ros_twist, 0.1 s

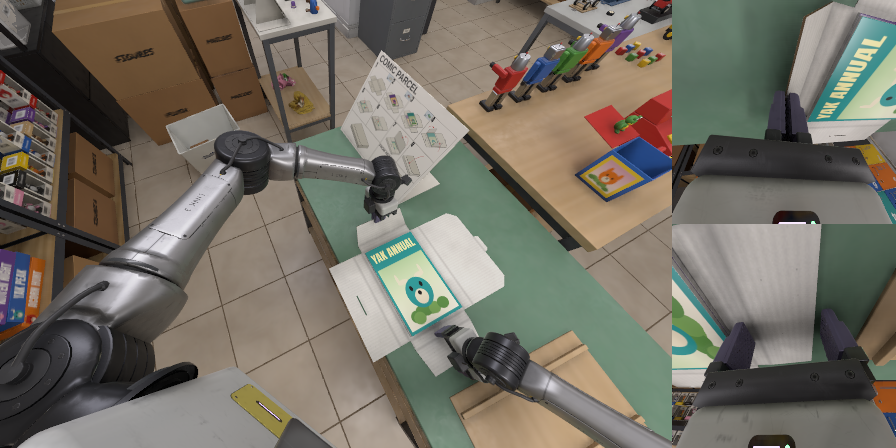R 337 -253 856, 2 5 -100, -51 -86 -5, 82. L 562 86 902, -10 -15 -98, -54 -82 18, 4. Base. Camera 213 32 1528, 37 22 -90, 52 -86 0

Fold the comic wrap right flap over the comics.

right_twist: {linear: {x: 0.008, y: 0.021, z: -0.008}, angular: {x: 0.00, y: 0.00, z: 0.00}}
right_gripper: {position: 0.082}
left_twist: {linear: {x: 0.000, y: 0.000, z: 0.000}, angular: {x: 0.00, y: 0.00, z: 0.00}}
left_gripper: {position: 0.000}
cmd_vel: {linear: {x: 0.000, y: 0.000}, angular: {z: 0.00}}
